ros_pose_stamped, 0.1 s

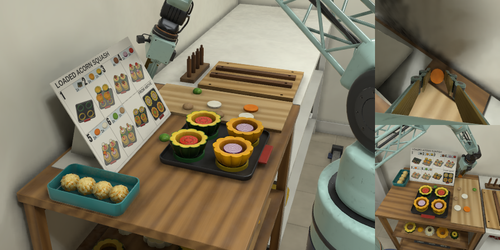R 504 -879 30, 41 2 -91, 5 -100 0, 48. Base. Camera 424 618 713, -6 -88 -48, -100 7 0
pose: {position: {x: 0.5043, y: -0.8789, z: 0.0300}, orientation: {x: -0.977, y: -0.023, z: -0.213, w: 0.006}}
gripper: {position: 0.0482}
base: {forward: 0.0000, left: 0.0000, turn_left: 0.000}

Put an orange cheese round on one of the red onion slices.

pose: {position: {x: 0.5033, y: -0.8790, z: 0.0350}, orientation: {x: -0.977, y: -0.023, z: -0.213, w: 0.005}}
gripper: {position: 0.0458}
base: {forward: 0.0000, left: 0.0001, turn_left: 0.000}
